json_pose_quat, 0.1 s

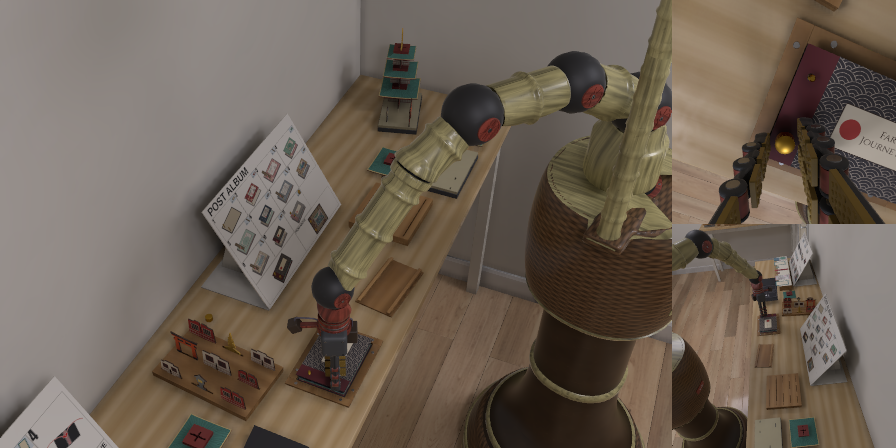R 326 649 52, 0 0 -100, 62 -78 0, 26. Base. Camera -338 1459 1447, 46 -57 -67, -79 -62 -1
{"arm": {"position": [0.326, 0.649, 0.052], "rotation": [0.002, 0.944, 0.329, -0.001], "gripper": 0.026}, "base": [0.000, 0.000, 0.000]}

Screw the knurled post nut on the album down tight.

{"arm": {"position": [0.325, 0.649, 0.052], "rotation": [0.003, 0.907, 0.422, -0.002], "gripper": 0.009}}
